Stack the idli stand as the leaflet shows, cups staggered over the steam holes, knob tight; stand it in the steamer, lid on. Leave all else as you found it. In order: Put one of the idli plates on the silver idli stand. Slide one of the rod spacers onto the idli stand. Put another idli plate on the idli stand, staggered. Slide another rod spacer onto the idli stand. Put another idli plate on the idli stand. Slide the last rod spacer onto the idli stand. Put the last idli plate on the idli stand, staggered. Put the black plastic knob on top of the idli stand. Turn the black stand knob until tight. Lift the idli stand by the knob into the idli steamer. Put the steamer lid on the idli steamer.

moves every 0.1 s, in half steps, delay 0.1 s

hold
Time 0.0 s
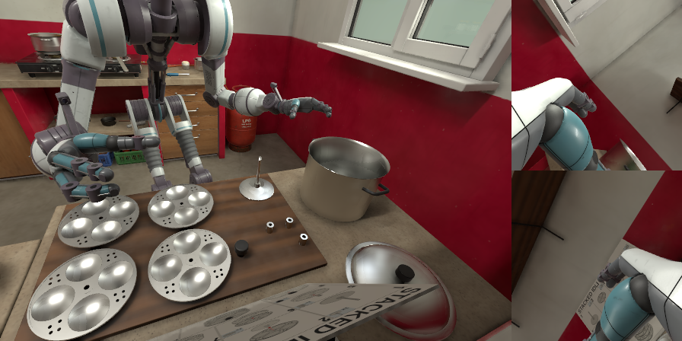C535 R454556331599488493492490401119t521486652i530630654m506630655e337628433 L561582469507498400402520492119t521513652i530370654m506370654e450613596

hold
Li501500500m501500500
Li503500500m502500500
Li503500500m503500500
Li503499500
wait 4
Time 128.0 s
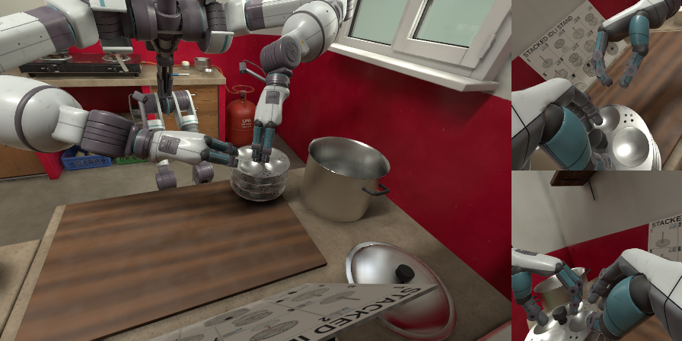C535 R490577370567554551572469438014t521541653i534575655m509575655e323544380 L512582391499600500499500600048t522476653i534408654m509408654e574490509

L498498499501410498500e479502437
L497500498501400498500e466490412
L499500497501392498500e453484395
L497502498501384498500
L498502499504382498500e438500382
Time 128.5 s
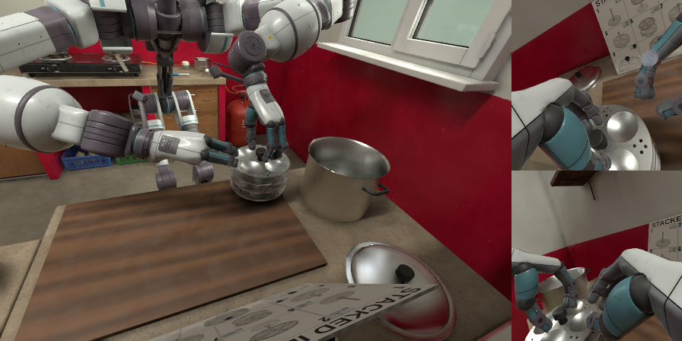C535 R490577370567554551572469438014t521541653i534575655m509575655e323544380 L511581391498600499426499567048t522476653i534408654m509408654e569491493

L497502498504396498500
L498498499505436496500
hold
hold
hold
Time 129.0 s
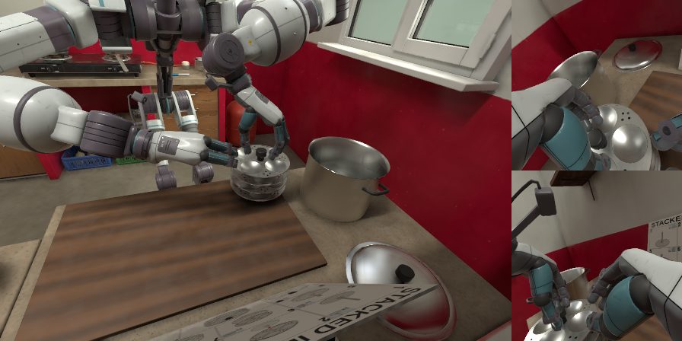C535 R490577370567554551572469438014t521541653i534575655m509575655e323544380 L511581390500600499401500514048t522476653i534408654m509408654e559492475

L500500500500500500500
L502502501t499496500i500504500m500504500
Li500505500
Lt500496500m500504500
Lt500497500i500505500m500504500
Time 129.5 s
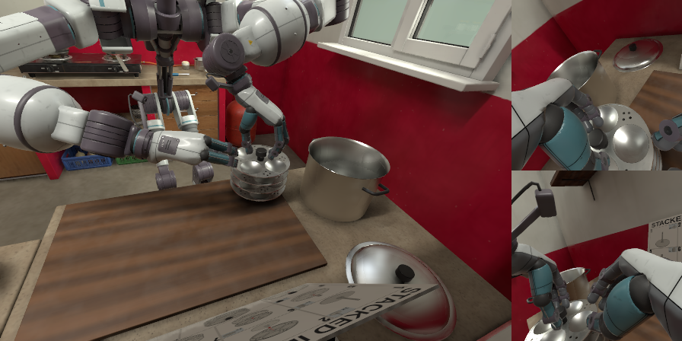C535 R490577370567554551572469438014t521541653i534575655m509575655e323544380 L511581391500600499401500514041t521473653i534412654m509411654e559493475

Lt500497500i500504500m500504500
Lt500497500i500505500m500504500
Lt500497500i500505500m500504500
Lt500497500i500505500m500504500
Lt500497500i500505500m500504500
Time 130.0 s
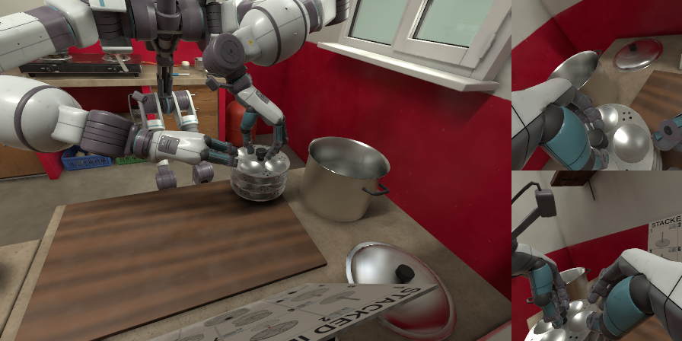C535 R490577370567554551572469438014t521541653i534575655m509575655e323544380 L511581391500600499401500514031t521469653i534419655m509417654e559493475

Lt500497500i500499500m500504500
Lt500496500m500504500
Lt500496500m500505500
Lt500496500m500499500
Lt501491498i499506499m500505498
Lt502480494i498512497m499511495
Lt502475492i498514496m499514494
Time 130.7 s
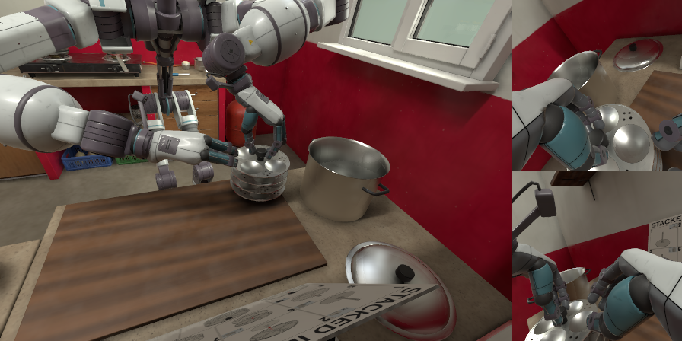C535 R490577370567554551572469438014t521541653i534575655m509575655e323544380 L511581391500600499401500514024t522464653i534419655m509420655e559492475

Lt501481494i499510497m499511496
L500500500500520500500t502480494i499511497m500511496
L500500500500556500500e525486545
L500502500500586500500t502479494m500512496
L501502503498596499500t502478493i498511497e548494589
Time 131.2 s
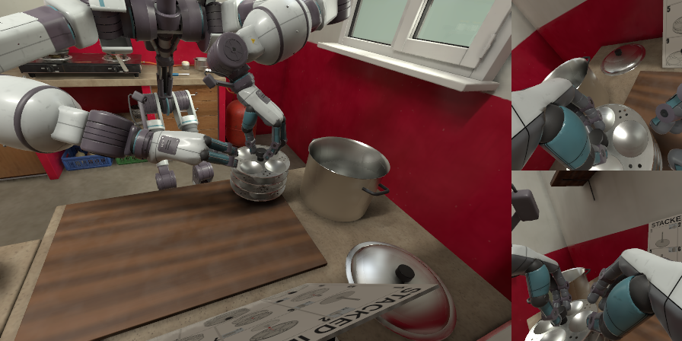C535 R490577370567554551572469438014t521541653i534575655m509575655e323544380 L512581391500600500407500537021t522463653i534421654m509422654e561492478

L501504503498598499500t502475491i498513496m499513494
L501504503497598501500t502472490i497514495m499515493e546508599
L502504501499598502500t502471490i497515495
L502504501499596502500e533510585
L502504501499588502500e519492562
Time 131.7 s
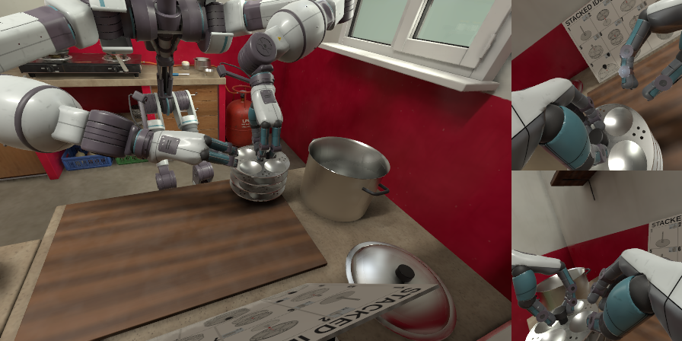C535 R490577370567554551572469438014t521541653i534575655m509575655e323544380 L512582391501600500466500594021t522462653i534421654m509422654e571491500

L501504503499576502500e508478542
L499504502499568502500
L500504500501562503500
L503504499501558503500
L505504499499554502500e509532505
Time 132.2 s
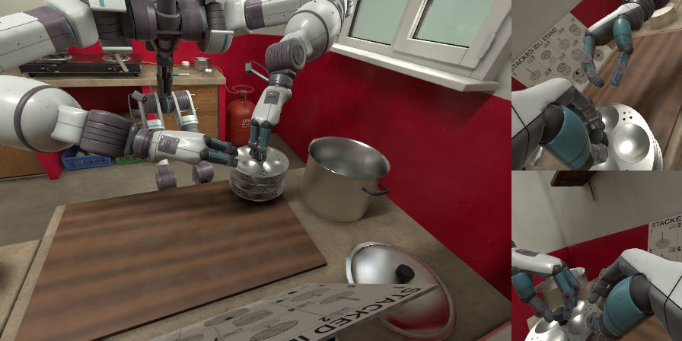C535 R489577370567554551572469438014t521541653i534575655m509575655e323544380 L511582391501600500527500596021t523462653i534421654m509422654e574488509

L504504498499554502500e517564507
L503504499500558500500e521600503
L504504500500564500500
L504504500502570501500t499472489
L503504499502580501500
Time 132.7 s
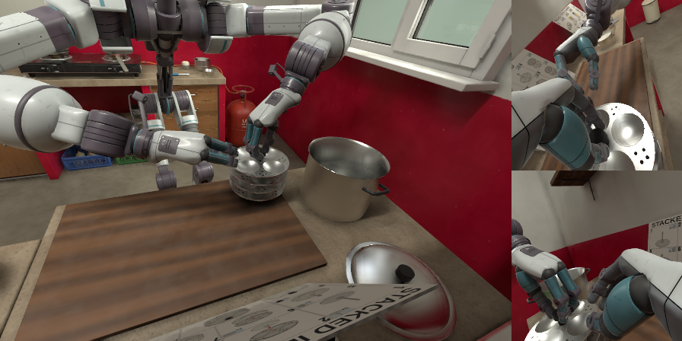C535 R490577370567554551572469438014t521541653i534575655m509575655e323544380 L512582391501600499571500571021t525462653i534420654m509423654e577504510

L499504497502586501500
L499504497502564501500e486532452
L498504499502530501500t497472490
hold
hold
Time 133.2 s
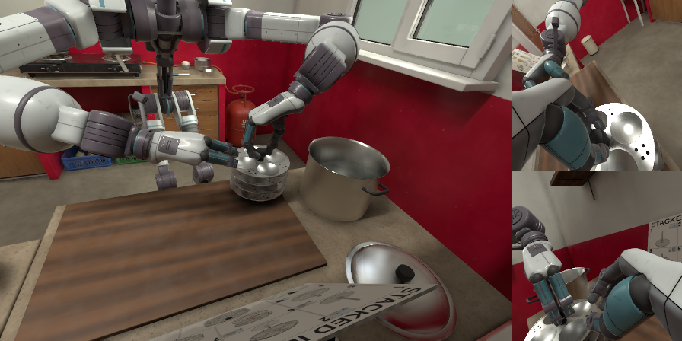C535 R490577370567554551572469438014t521541653i534575655m509575655e323544380 L512582390500600499595501530020t524462652i534420654m509423654e575513500

hold
R513512513 L500504500
R528522523
R538530534 L500504500500502500500
R534532529
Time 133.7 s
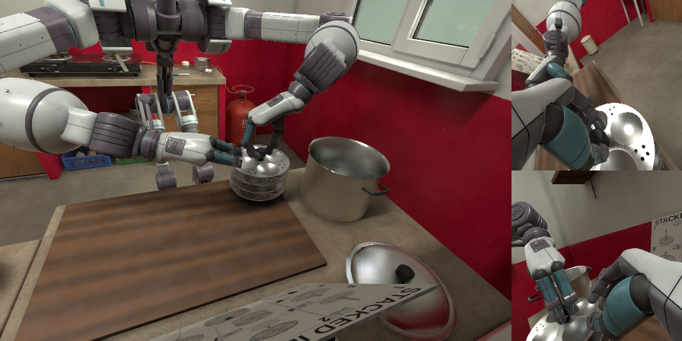C535 R493579373567554551572469438014t521541653i534575655m509575655e325544379 L512582391500600499595500530021t524462653i534420654m509423654e574513500

R523530520
R511524509 L500504500500504500500t496472490m500514494
R502514501 L500504500500522500500
L500504500501544498500
L501504498501556498500e477510445
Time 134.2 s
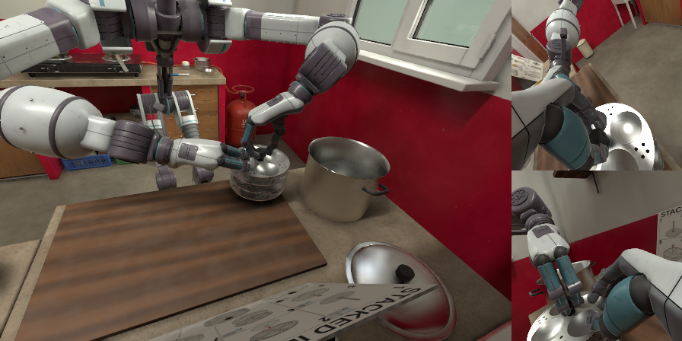C535 R497584377567554551572469438014t522541653i534575655m509575655e330545378 L512581391500600499598500521021t523462653i534421654m509423654e574514499

L501504498501558498500
Rt499499500 L501504498503558499500
Rt498499500 L500506500503560499500e472506442
L498506499501560498500
Rt497499500 L498504499501558498500
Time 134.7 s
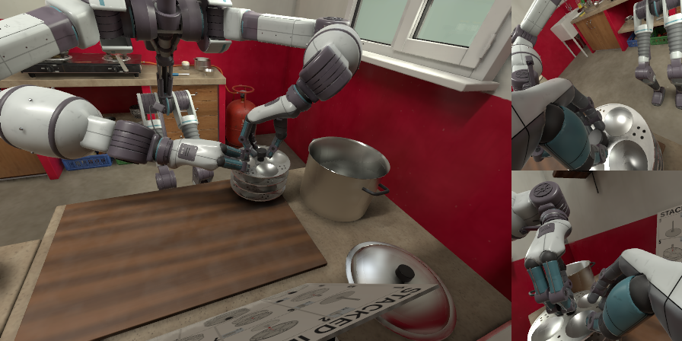C535 R497585377567554550572469438014t523541653i534575655m509575654e330546378 L512581390499600499596500472021t521463653i534421654m509422654e568517486

L498506499502558497500e469498449
L500506500502554497500
R500504500 L500504500502538497500
Rt496499500
hold
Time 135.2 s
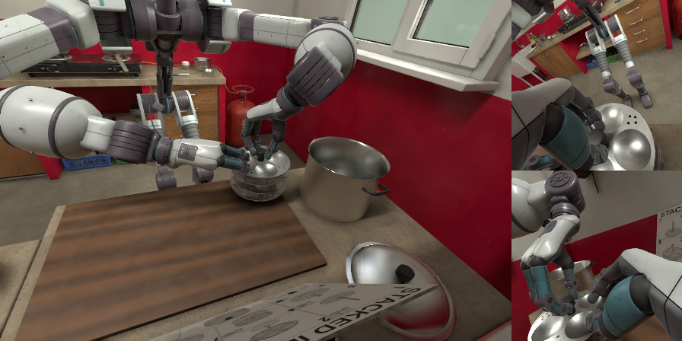C535 R497585377567554551572469438014t523541653i534575655m509575654e330545378 L512581390500600499577499436021t522463653i534421654m509423654e562517475

hold
L500504500502498501500t498485496i499507498m500507497
Rt496498500 L500504500502494501500t501500500i500501500m500501500
L503504499500494500500t500501500i500499500m500499500
R500502500t495496500i500501500m500501500 L503504499500492500500
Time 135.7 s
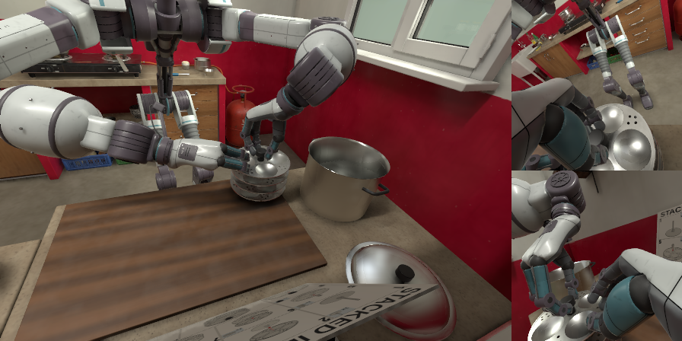C535 R497584377567554551572469438013t522542653i534575655m509575655e330545378 L512581390500600500579500438023t522465653i534421654m509422654e562517475

R497490498t495492500i500504500m500505500 L503504499500490500500t500500499i500499500m500499500
R491476492t495491500 L503502499500482500500t500501500i500499500m500499500e507494511
R478466478t496492500m500503500e476480505 L503502499500454500500t500505500i499495500m500495500
R464466467t501498500 L503500499500424500500t499509501i499490500m500489500
R459476467500500500500t503502500 L503502502502406501500t499510501i499487500m500487500e548498589
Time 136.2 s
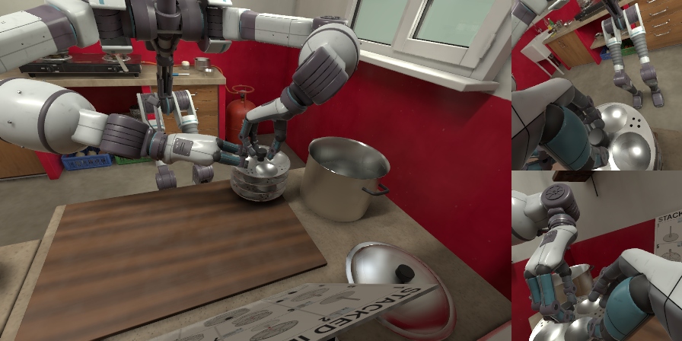C535 R494580374567554550572469438026t517533653i534579655m509580655e328542378 L512582390501600500591499458031t522468653i534416655m509417654e564516478

R467480473t504503500 L502496504499402502500t500507500i500491500m500492500
R481488484 L501496503498402503500i500498500e542482597
L501498503498404503500t500501500
L499498502498408503500e529466585
L499500502498412503500
